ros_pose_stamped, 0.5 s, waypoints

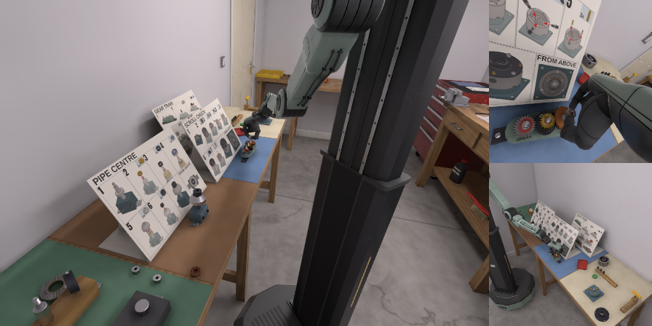R -112 -679 77, 5 4 -100, 13 -99 -3, 8, tips 23 37 128, 25 72 131, 8 54 76, -13 52 67. Base. Camera 549 441 654, -43 -76 -49, -88 47 3
pose: {position: {x: -0.1116, y: -0.6787, z: 0.0768}, orientation: {x: -0.997, y: -0.064, z: -0.025, w: 0.018}}
gripper: {position: 0.0077}
thumb: {thumb_x: 0.0227, thumb_y: 0.0366, thumb_z: 0.1285}
index: {index_x: 0.0247, index_y: 0.0723, index_z: 0.1310}
middle: {middle_x: 0.0079, middle_y: 0.0545, middle_z: 0.0757}
ring: {ring_x: -0.0135, ring_y: 0.0522, ring_z: 0.0675}
base: {forward: 0.0000, left: 0.0000, turn_left: 0.000}

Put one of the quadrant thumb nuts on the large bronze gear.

pose: {position: {x: -0.1116, y: -0.6790, z: 0.0755}, orientation: {x: -0.998, y: -0.064, z: -0.023, w: 0.017}}
gripper: {position: 0.0000}
thumb: {thumb_x: 0.0240, thumb_y: 0.0428, thumb_z: 0.1263}
index: {index_x: 0.0259, index_y: 0.0644, index_z: 0.1269}
middle: {middle_x: 0.0079, middle_y: 0.0541, middle_z: 0.0759}
ring: {ring_x: -0.0135, ring_y: 0.0523, ring_z: 0.0675}
base: {forward: -0.0001, left: 0.0000, turn_left: 0.000}
